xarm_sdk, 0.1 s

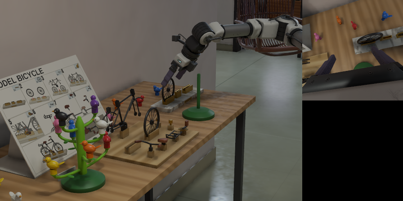R 818 14 139, 56 -1 -83, -3 -100 -1, 110. Camera -1 1675 637, 46 -84 -30, -88 -48 -2
arm.set_servo_cartesian([818.2, 13.7, 139.0, -179.5, -34.2, -1.8])
arm.set_gripper_position(850)

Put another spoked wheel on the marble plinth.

arm.set_servo_cartesian([800.9, 64.2, 150.6, -179.8, -37.1, -1.1])
